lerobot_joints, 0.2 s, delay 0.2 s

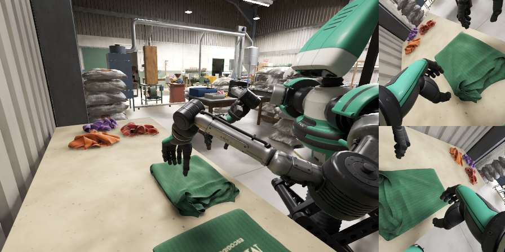R joints 105 21 -91 113 61 -103 110, 454 9 975, 1 0 -100, 93 -36 1, 58, tips 15 11 124, 21 84 125, 4 83 125, -13 84 122, -28 86 109. L joints 75 46 -52 83 92 -78 -35, 580 190 972, 0 0 -100, -43 90 0, 58, tips 15 -10 124, 21 -83 125, 4 -83 125, -12 -84 122, -27 -86 110. Torso joints 226. Base. Camera 523 719 1268, 6 -95 -29, -100 -7 1
{"right_j1.pos": 104.6, "right_j2.pos": 20.7, "right_j3.pos": -91.1, "right_j4.pos": 113.4, "right_j5.pos": 60.6, "right_j6.pos": -102.8, "right_j7.pos": 110.0, "right_grip.pos": 60, "right_thumb_x.pos": 15.4, "right_thumb_y.pos": 10.5, "right_thumb_z.pos": 124.1, "right_index_x.pos": 20.9, "right_index_y.pos": 83.5, "right_index_z.pos": 125.1, "right_middle_x.pos": 4.4, "right_middle_y.pos": 83.2, "right_middle_z.pos": 125.3, "right_ring_x.pos": -12.7, "right_ring_y.pos": 84.0, "right_ring_z.pos": 121.6, "right_little_x.pos": -27.8, "right_little_y.pos": 85.7, "right_little_z.pos": 109.0, "left_j1.pos": 75.3, "left_j2.pos": 46.2, "left_j3.pos": -51.8, "left_j4.pos": 83.0, "left_j5.pos": 92.4, "left_j6.pos": -78.0, "left_j7.pos": -35.1, "left_grip.pos": 60, "left_thumb_x.pos": 14.9, "left_thumb_y.pos": -10.4, "left_thumb_z.pos": 124.2, "left_index_x.pos": 20.7, "left_index_y.pos": -83.4, "left_index_z.pos": 125.4, "left_middle_x.pos": 4.2, "left_middle_y.pos": -83.2, "left_middle_z.pos": 124.7, "left_ring_x.pos": -12.3, "left_ring_y.pos": -83.8, "left_ring_z.pos": 121.8, "left_little_x.pos": -27.4, "left_little_y.pos": -85.6, "left_little_z.pos": 109.7, "t1.pos": 226.1, "forward.pos": 0.0, "left.pos": 0.0, "turn_left.pos": 0.0}

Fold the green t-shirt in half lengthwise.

{"right_j1.pos": 104.6, "right_j2.pos": 20.7, "right_j3.pos": -91.1, "right_j4.pos": 113.2, "right_j5.pos": 60.6, "right_j6.pos": -102.8, "right_j7.pos": 109.9, "right_grip.pos": 60, "right_thumb_x.pos": 15.0, "right_thumb_y.pos": 10.8, "right_thumb_z.pos": 124.0, "right_index_x.pos": 20.6, "right_index_y.pos": 83.8, "right_index_z.pos": 124.9, "right_middle_x.pos": 4.5, "right_middle_y.pos": 84.0, "right_middle_z.pos": 125.0, "right_ring_x.pos": -12.7, "right_ring_y.pos": 84.1, "right_ring_z.pos": 121.6, "right_little_x.pos": -27.8, "right_little_y.pos": 85.4, "right_little_z.pos": 109.8, "left_j1.pos": 75.3, "left_j2.pos": 46.1, "left_j3.pos": -51.8, "left_j4.pos": 82.8, "left_j5.pos": 92.3, "left_j6.pos": -78.0, "left_j7.pos": -35.2, "left_grip.pos": 61, "left_thumb_x.pos": 15.0, "left_thumb_y.pos": -9.8, "left_thumb_z.pos": 124.5, "left_index_x.pos": 20.7, "left_index_y.pos": -83.4, "left_index_z.pos": 125.4, "left_middle_x.pos": 4.3, "left_middle_y.pos": -83.4, "left_middle_z.pos": 124.8, "left_ring_x.pos": -12.9, "left_ring_y.pos": -83.6, "left_ring_z.pos": 121.9, "left_little_x.pos": -27.3, "left_little_y.pos": -85.6, "left_little_z.pos": 109.7, "t1.pos": 226.1, "forward.pos": -25.0, "left.pos": 76.9, "turn_left.pos": -6.9}
